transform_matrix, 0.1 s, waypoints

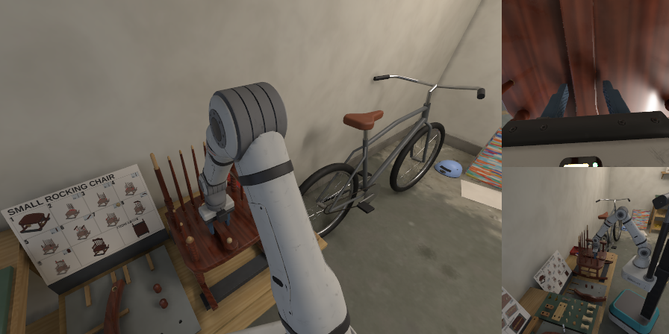R 507 146 223, 0 0 -100, 40 -92 0, 52. Base. Camera 8 133 907, 75 -16 -64, -20 -98 0
matrix: 0.919 0.395 0.004 0.507 0.395 -0.919 0.001 0.146 0.004 0.001 -1.000 0.223; gripper: 0.052
base: 0.000 0.000 0.000

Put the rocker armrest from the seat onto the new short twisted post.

matrix: 0.915 0.403 0.005 0.506 0.403 -0.915 0.000 0.146 0.005 0.002 -1.000 0.215
base: -0.001 0.000 0.001
